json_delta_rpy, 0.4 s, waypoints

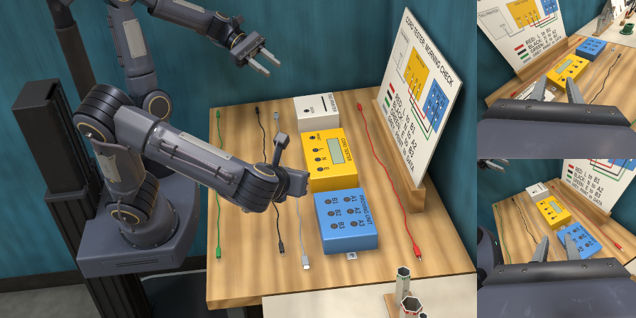R 448 -272 250, 36 76 -53, 89 -45 -4, 30. L 438 230 242, 65 -64 -41, -75 -63 -22, 37. Camera 397 -1170 1003, -6 79 -61, 99 -3 -13

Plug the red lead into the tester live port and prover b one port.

{"right": {"position": {"x": 69.6, "y": -12.3, "z": -50.0}, "rotation": {"roll": -23.5, "pitch": 4.2, "yaw": 6.9}}, "left": {"position": {"x": 80.0, "y": -2.6, "z": -50.0}, "rotation": {"roll": 21.0, "pitch": 5.6, "yaw": -8.8}}}
